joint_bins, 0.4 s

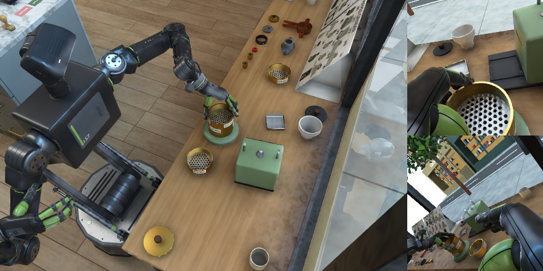R joints 7 40 66 131 -52 93 -110, 227 -285 290, -6 99 -13, 100 7 7, 96, tips 15 -12 123, 21 106 124, 4 106 125, -13 107 122, -28 104 102. L joints 64 74 -52 131 53 -80 89, 458 283 109, 24 -27 -93, -87 -48 -9, 96, tips 16 6 124, 23 -111 122, 3 -105 125, -19 -95 123, -31 -95 107. Torso joints 282. Base. Camera 798 -412 1085, -30 49 -82, 89 46 -5

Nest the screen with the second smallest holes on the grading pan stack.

128 128 128 128 128 128 128 255 128 128 128 128 128 128 128 128 128 128 128 128 128 128 128 128 128 128 128 128 128 128 255 127 144 121 127 119 121 129 120 123 132 118 125 128 118 122 128 128 128 128
